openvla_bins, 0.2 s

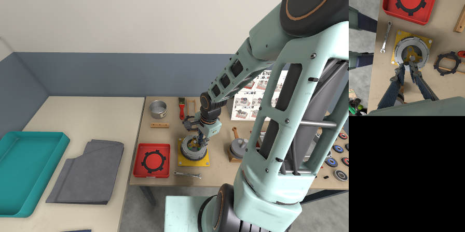R 129 124 715, 0 64 77, -49 -67 56, 16. Base. Camera 753, 0 -63 -77

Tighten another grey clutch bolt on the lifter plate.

128 128 128 128 128 128 30 128 128 128
